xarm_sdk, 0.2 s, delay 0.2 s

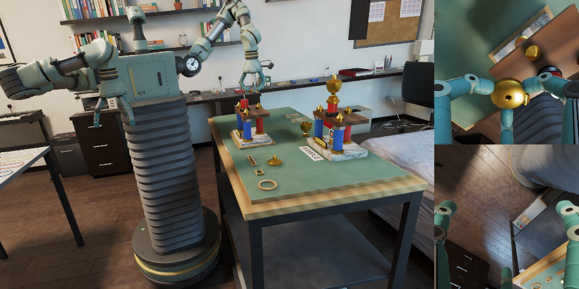R 354 -147 233, 0 0 -100, 0 100 0, 142, tips 0 -82 147, 71 41 147, -71 41 147. L 250 457 231, -1 1 -100, 94 -35 -1, 41, tips 0 31 133, 24 -13 132, -24 -13 132. Base. Camera 1349 -89 463, -89 27 -37, 33 94 -10
right.set_servo_cartesian([354.5, -146.7, 233.4, -180.0, -0.1, 179.9])
right.set_gripper_position(850)
right.move_thumb(0.0, -81.8, 146.7)
right.move_index(70.7, 40.8, 146.7)
right.move_middle(-70.7, 40.8, 146.7)
left.set_servo_cartesian([250.3, 457.4, 230.6, -179.5, -0.5, 69.4])
left.set_gripper_position(244)
left.move_thumb(0.0, 30.8, 133.2)
left.move_index(23.7, -13.0, 132.1)
left.move_middle(-23.7, -13.4, 132.1)
base.move(0.0, 0.0, 0.0)

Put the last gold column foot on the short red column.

right.set_servo_cartesian([354.6, -147.1, 233.3, -180.1, -0.2, 179.9])
left.set_servo_cartesian([298.3, 389.8, 250.5, -180.0, -0.1, 69.3])
left.set_gripper_position(155)
left.move_thumb(0.0, 26.1, 131.3)
left.move_index(18.4, -10.1, 129.8)
left.move_middle(-18.7, -9.4, 130.1)
base.move(0.2, -0.1, 0.0)
